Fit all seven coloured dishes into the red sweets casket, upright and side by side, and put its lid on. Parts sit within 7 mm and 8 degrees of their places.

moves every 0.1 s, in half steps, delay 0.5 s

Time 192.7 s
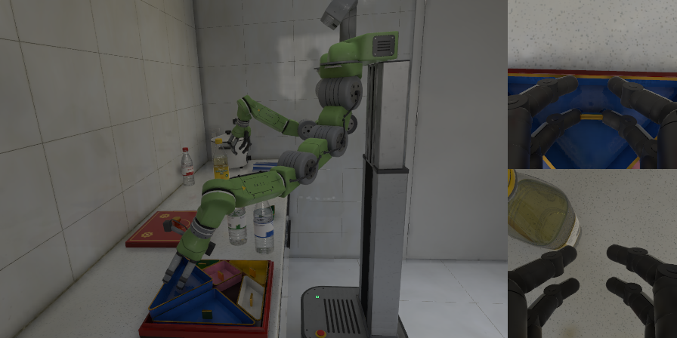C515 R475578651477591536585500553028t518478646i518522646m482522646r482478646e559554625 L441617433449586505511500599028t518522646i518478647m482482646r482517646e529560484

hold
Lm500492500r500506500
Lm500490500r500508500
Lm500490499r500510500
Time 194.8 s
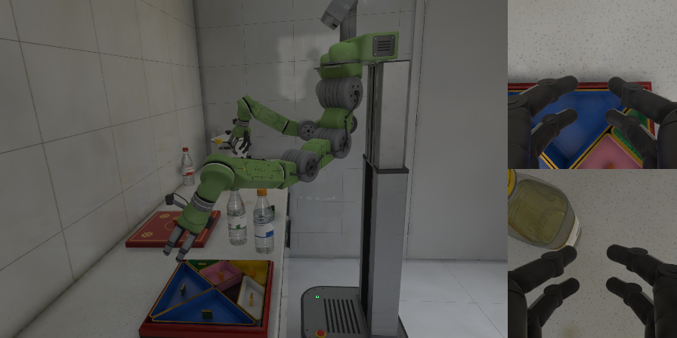C515 R475579651477591536585500553028t518478646i518522646m482522646r482478646e559554625 L441601446448585507515501599028t518522646i518478647m482477646r482522647e531561490

L487474611502512499500
L484492615
L485508612501500497500
L492518611502492499500
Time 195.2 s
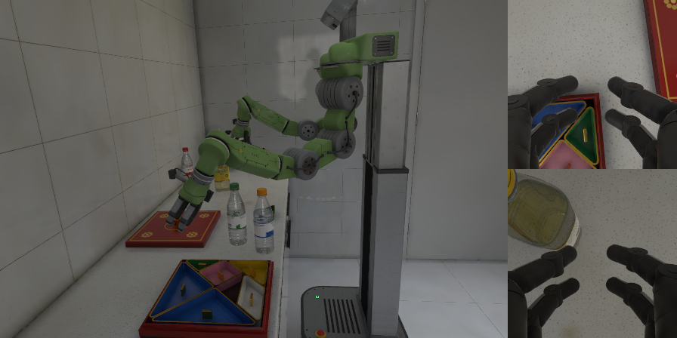C515 R475579651477591536585500553028t518478646i518522646m482522646r482478646e559553625 L439591468450586511523501597028t518522646i518478647m482477646r482522647e532562499

L499526613500484500500
L509526611500480500500e529528551
Re498500501 L519524609500480500500e532528547
L533524606502480499500
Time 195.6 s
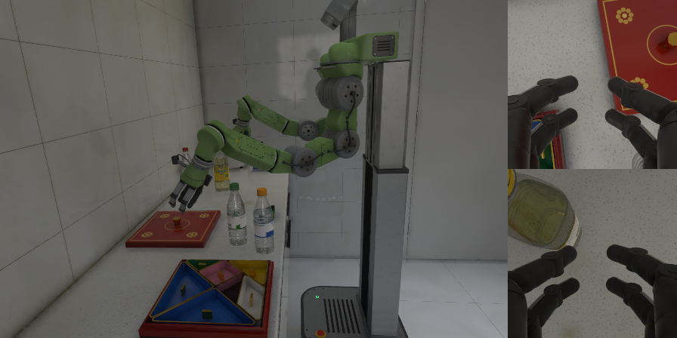C515 R475579651477591536585500553028t518478646i518522646m482522646r482478646e559554625 L436587492451586514529501596028t518522646i518478647m482477646r482522647e533562509

L544522603502480499500
L557520596500482500500
L567518589500486500500
L578516580502490499500
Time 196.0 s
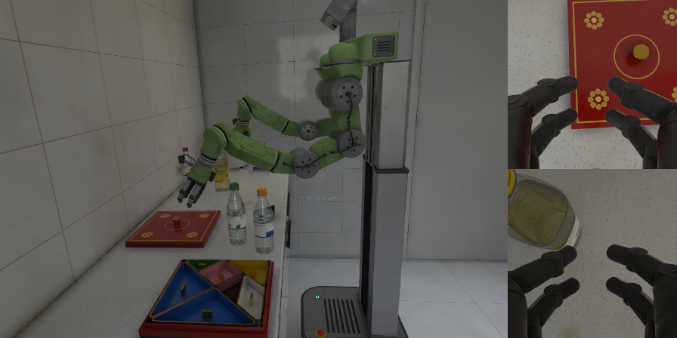C515 R475579651477591536585500553028t518478646i518522646m482522646r482478646e559554625 L437593515450586508517501599028t518522646i518478647m482477646r482522647e538566520

L587514570502494499500
L593514559
L600516550
Re498498501 L604514542501502497500e574508474
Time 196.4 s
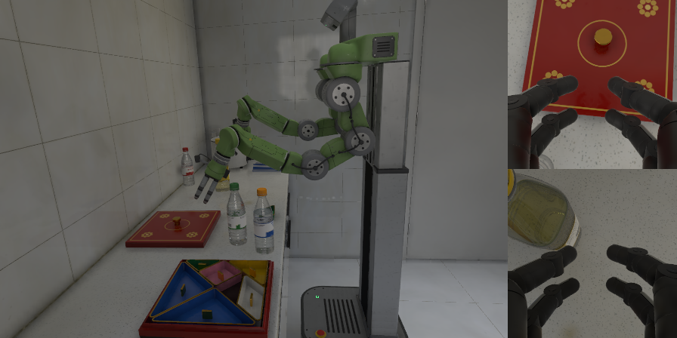C515 R475579651477591536585500553028t518478646i518522646m482522646r482478646e559553625 L447598536449586500503501600028t518522646i518478647m482477646r482522647e549571528

L606514537501506497500
L608516531501508497500
Re500498500 L606516528499510498500e565496447
Re500496500 L593512520499508498500e545506451
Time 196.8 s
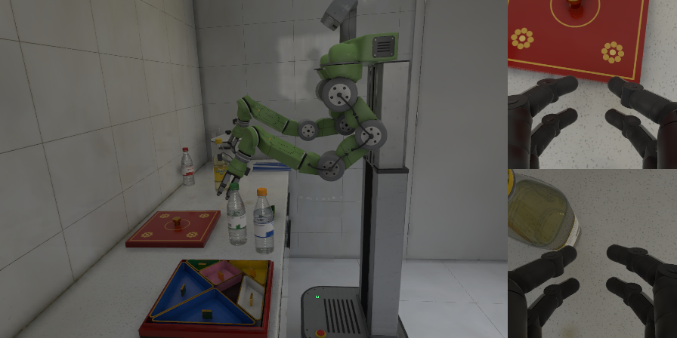C515 R475579651477591536585500553028t518478646i518522646m482522646r482478646e559553625 L466601551449586499498500600028t518522646i518478647m482477646r482522647e565573528

Re500496500 L573510515501506497500e529512460
L551508509501506497500e516508472
L533506508e508504482
L519504503e501504493
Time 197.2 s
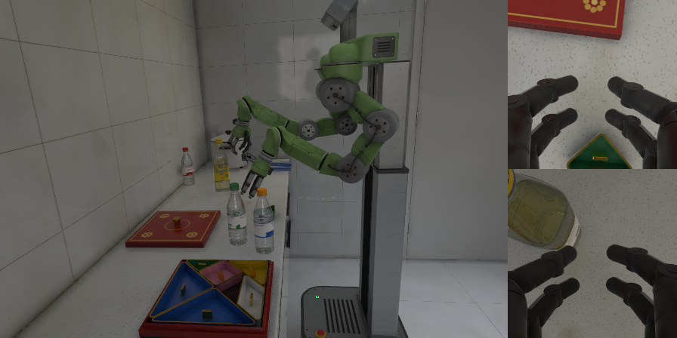C515 R475579651477591536585500553028t518478646i518522646m482522646r482478646e559553625 L489604558449586501502500600028t518522646i518478647m482477646r482522647e581573520

L507502501499502498500
hold
hold
hold
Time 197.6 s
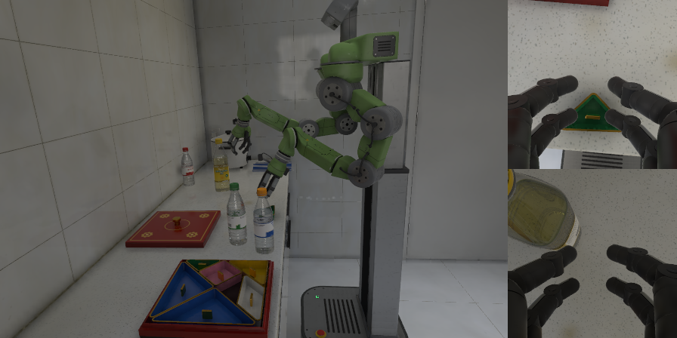C515 R475579651477591536585500553028t518478646i518522646m482522646r482478646e559553625 L503605561449586503507500600028t518522646i518478647m482477646r482522647e589575510

hold
hold
L503500497
hold
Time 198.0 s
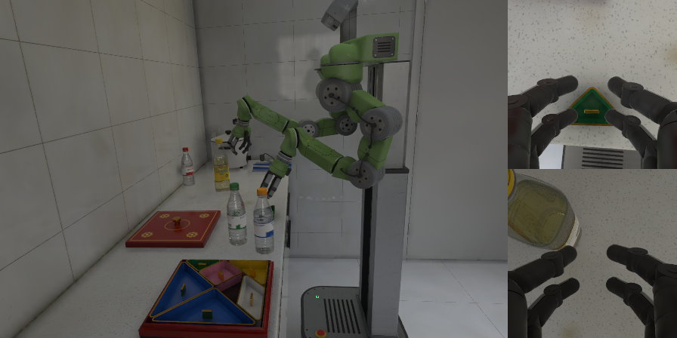C515 R475579651477591536585500553028t518478646i518522646m482522646r482478646e559553625 L505606561450587504507500600028t518522646i518478647m482477646r482522647e589575509

L502500499
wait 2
Re500498500 L503524501e501514497
Re500496500 L503548501e506522493
L503556501
L503554501
L503548501
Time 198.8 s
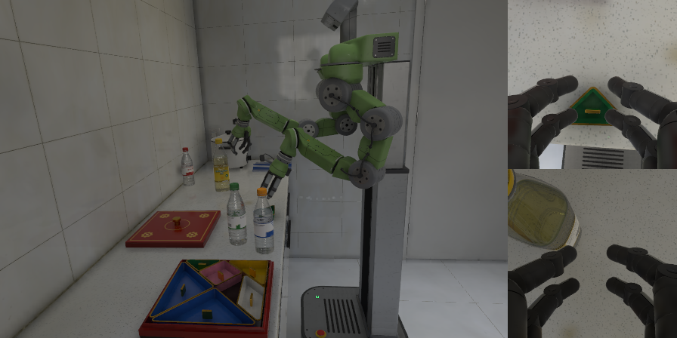C515 R475579651477591536585500553028t518478646i518522646m482522646r482478646e559553625 L505606561450587503507500600028t518522646i518478647m482477646r482522647e589575509

L503538501
L503526501
L502516499
L504508498
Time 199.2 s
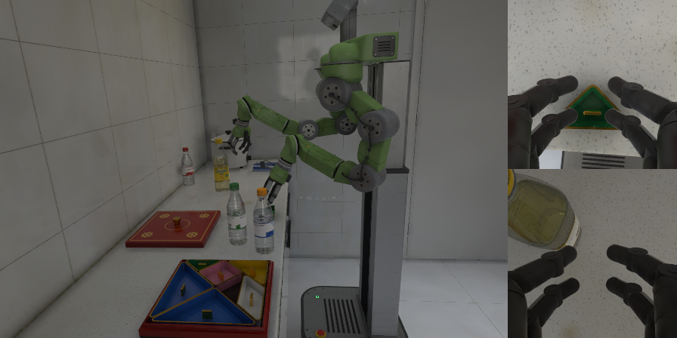C515 R475579651477591536585500553028t518478646i518522646m482522646r482478646e559553625 L505614561450587503507500600028t518522646i518478647m482477646r482522647e590578508

hold
L502500499m500499501
hold
Lr500492500
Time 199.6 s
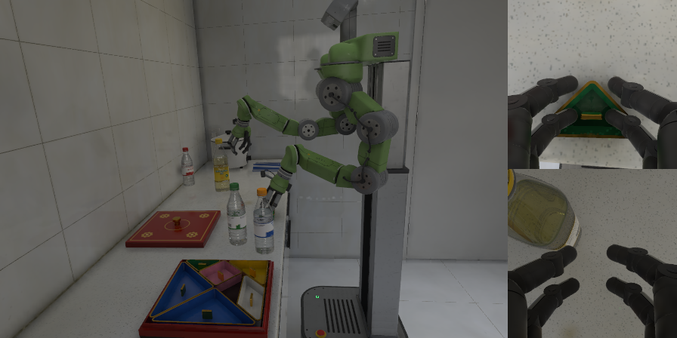C515 R475579651477591536585500553028t518478646i518522646m482522646r482478646e559553625 L505623561450587503507500600028t518522646i518478647m482477646r482522647e591579507

Lr500483494
Lm500511500r500483494
Lm500518494r500494500
Lm500518494r500484492
Lm500515494r500482491
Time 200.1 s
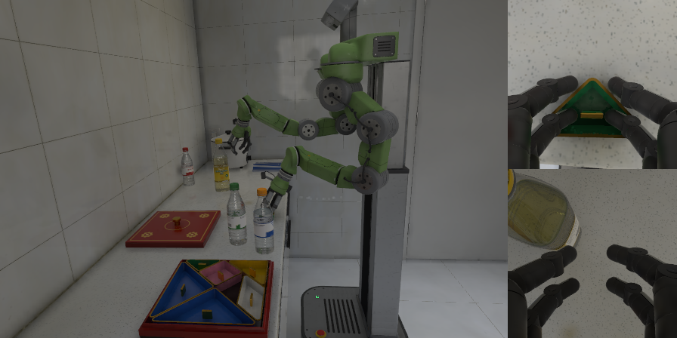C515 R475579651477591536585500553028t518478646i518522646m482522646r482478646e559553625 L505624561450587503507500600028t518522646i518478647m482477647r482521647e591579506

Lm500512495r500480489
Lm500515495r500483491
Lr500484492
hold
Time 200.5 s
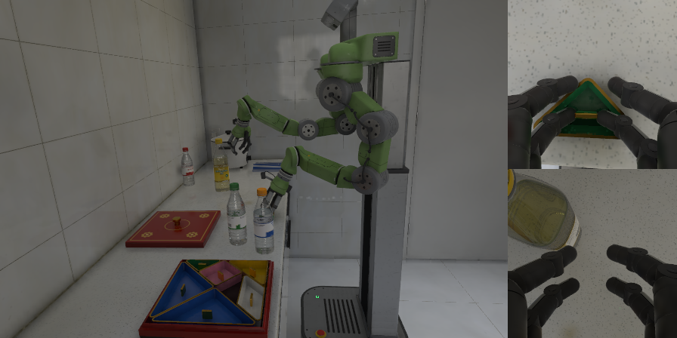C515 R475579651477591536585500553028t518478646i518522646m482522646r482478646e559553625 L505624561450587503507500600028t518522646i518478647m482478648r482513645e591579506

hold
L502470499
L499440498
L485418495500494500500
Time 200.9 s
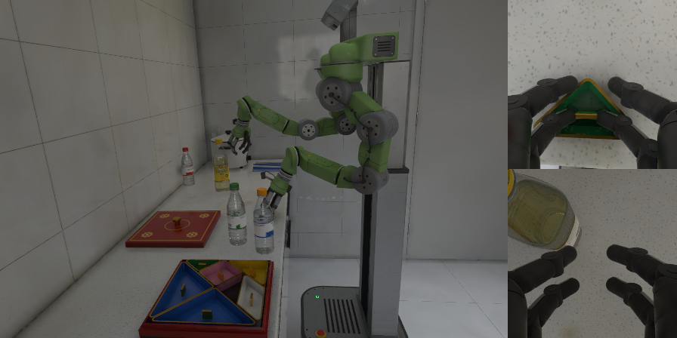C515 R475579651477591536585500553028t518478646i518522646m482522646r482478646e559553625 L505624561450587503507500600028t518522646i518478647m482477647r482512644e591579506

L467412488500486500500
L439426478500480500500
L416448470500478500500
L403460464500478500500
L400462461498480501500e419502555
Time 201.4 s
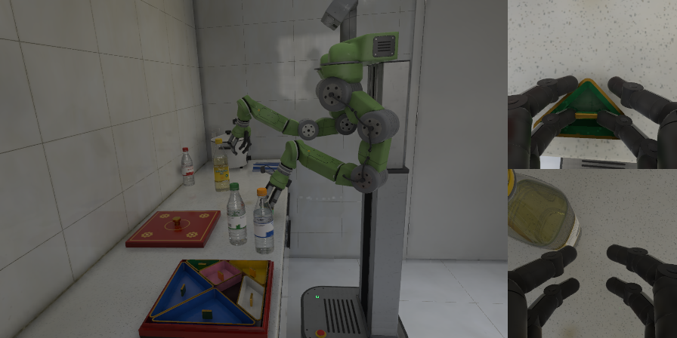C515 R475579651477591536585500553028t518478646i518522646m482522646r482478646e559553625 L504616561450587503507500600028t518522646i518478647m482477647r482512644e591578507

L401464459498482501500e413498546
L401464459500484500500e411490536
L403464458501486502500e411484526
L406466454499490503500e414482518
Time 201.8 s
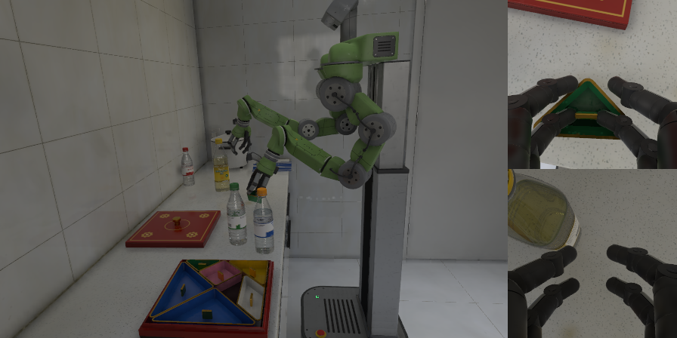C515 R475579651477591536585500553028t518478646i518522646m482522646r482478646e559553625 L490602556450587497493499600028t518522646i518478647m482477647r482512644e582578518

L410468444499500503500e420482505
L419474434499510503500e430484492
L434486417499514503500e448492478
Re498500501 L452498403501514502500e462498470
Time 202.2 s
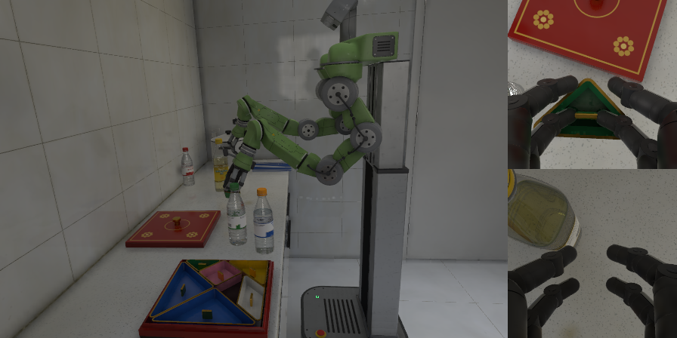C515 R475578651477591536585500553028t518478646i518522646m482522646r482478646e559553625 L467595547452587490480500598028t518522646i518478647m482477647r482512644e564577529

L463508394
L469514392499500503500
L474516394498494501500
L480514394498492501500
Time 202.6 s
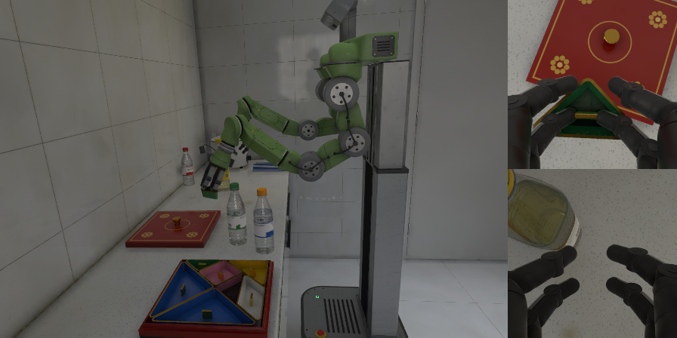C515 R475579651477591536585500553028t518478646i518522646m482522646r482478646e560553625 L448589535451587491482500598028t518522646i518478647m482477647r482512644e547573530

L492516391499492503500
L505516390
L518516391
L530516393498502501500
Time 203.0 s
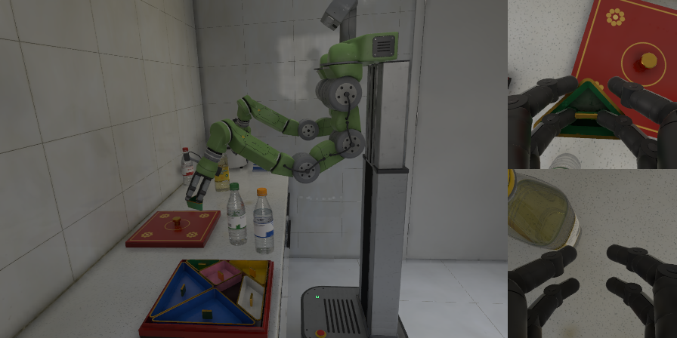C515 R475579651477591536585500553028t518478646i518522646m482522646r482478646e560553625 L440591512451587493485500599028t518522646i518478647m482477647r482512644e539572524

L542516396498506501500
Re498498501 L550516400500508500500e515510462
L557518403500510500500
L560516408498512501500
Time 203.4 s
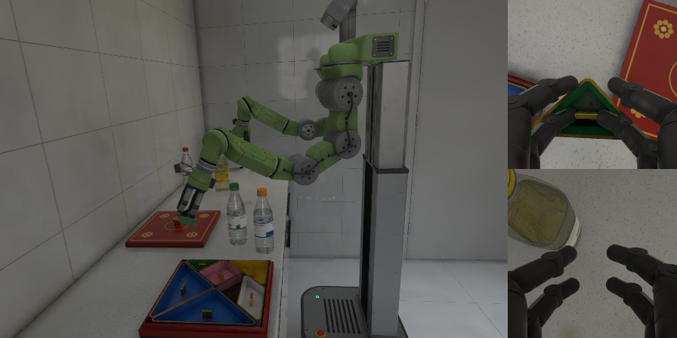C515 R475579651477591536585500553028t518478646i518522646m482522646r482478646e560553625 L438595488451587491482500598028t518522646i518478647m482477647r482512644e536571516

L568518412497514499500
L570516413497514499500
L571514415500516500500
L572514418500516500500
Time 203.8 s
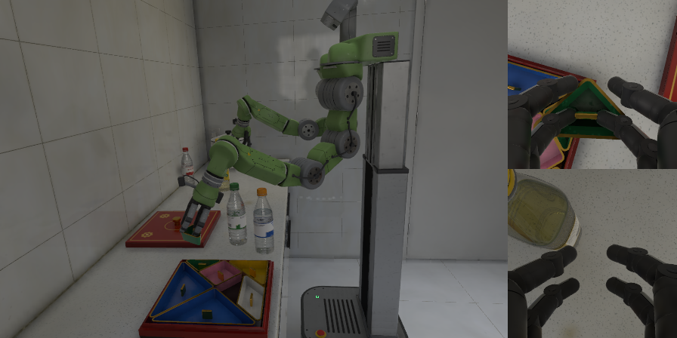C515 R475578651477591536585500553028t518478646i518522646m482522646r482478646e560553625 L446599466451587494486499599028t518522646i518478647m482477647r482512644e539572507

L563512431500514500500
L550510447497512499500
L535506464497508499500
L526502479500504500500
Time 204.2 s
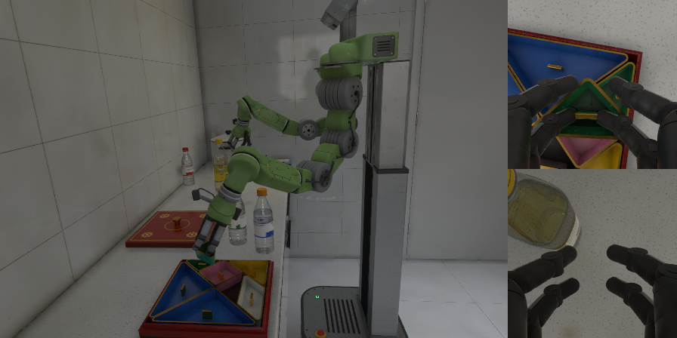C515 R475579651477591536585500553028t518478646i518522646m482522646r482478646e560553625 L460603446450587498497500600028t518522646i518478647m482477647r482512644e543573499

L513498490500502500500
hold
hold
hold
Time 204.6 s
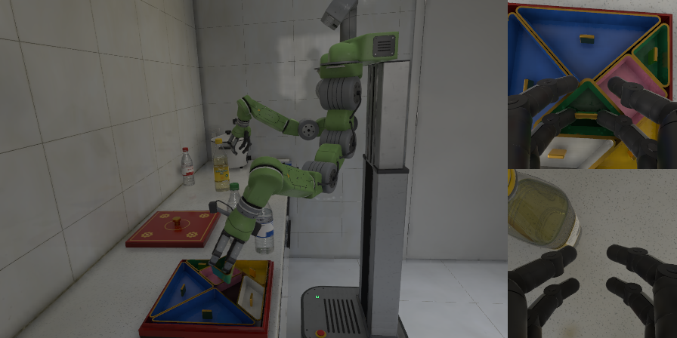C515 R475578650477591536585500553028t518478646i518522646m482522646r482478646e560553625 L472606432450587504508500600028t518522646i518478647m482477647r482512644e546571491

hold
hold
L503496503
hold
hold
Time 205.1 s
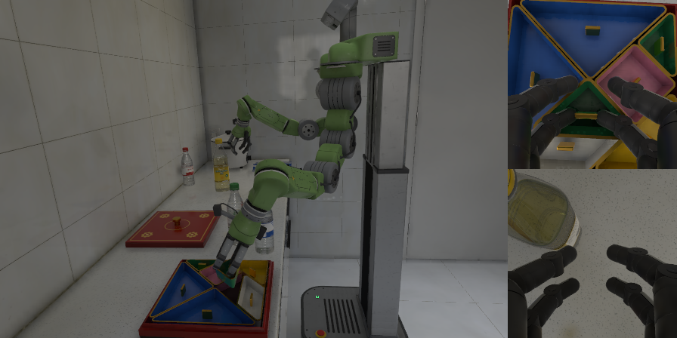C515 R475579651477591536585500553028t518478646i518522646m482522646r482478646e560553625 L474606430450587504509500600028t518522646i518478647m482477647r482512644e547571489

hold
L502522504501500502500
L502546504
L503552503499500503500
L503542503
L503532503
L503526503500500500500
L501518502
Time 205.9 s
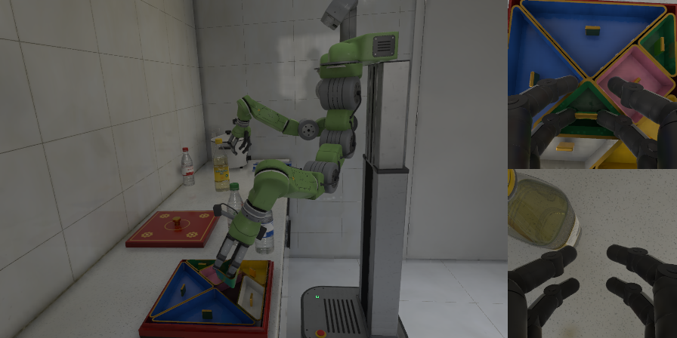C515 R475579651477591536585500553028t518478646i518522646m482522646r482478646e560553625 L474608430450586505509500600028t518522646i518478647m482477647r482512644e547571489

L501512502
L503504501
hold
L503498501
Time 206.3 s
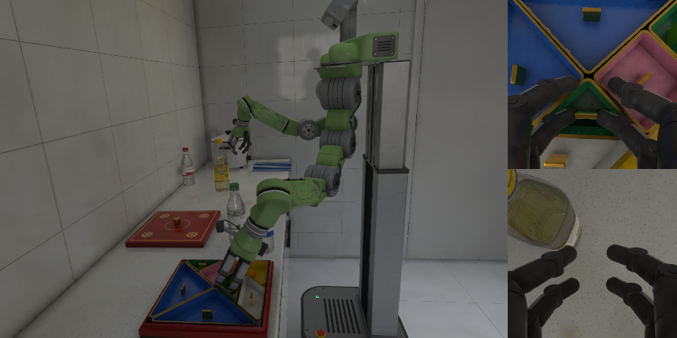C515 R475579650477591536585500553028t518478646i518522646m482522646r482478646e560553625 L474618430449586505509500600028t518522646i518478647m482477647r482512644e548575491

hold
Lm500496500r500504500
Lm500493500r500507500
Lm500490500r500509499
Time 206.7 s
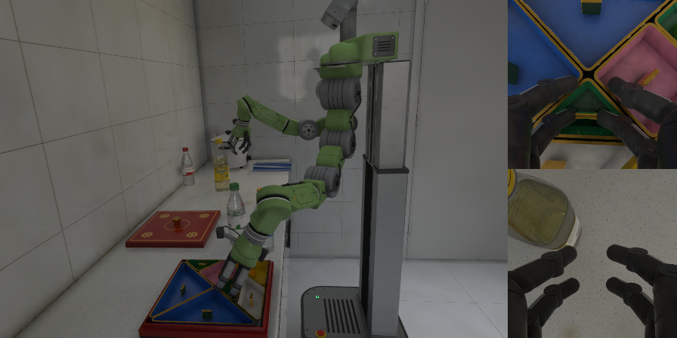C515 R475579651477591536585500553028t518478646i518522646m482522646r482478646e560553625 L474621430449586505509500600028t518522646i518478647m482477647r482512644e548575491

Lm500495500r500508499
Lm500499500r500506500
Lm500503501r500502502
Lm500506501r500496503
Lm500508501r500492502
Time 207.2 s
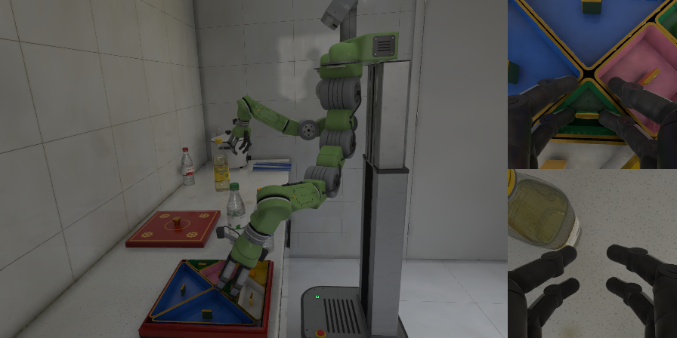C515 R475579651477591536585500553028t518478646i518522646m482522646r482478646e560553625 L474621430449586505509500600028t518522646i518478647m482473647r482515644e548575491

Lm500507500r500492502
Lm500500499r500491499
Lm500497498r500495498
Lm500495497r500499497
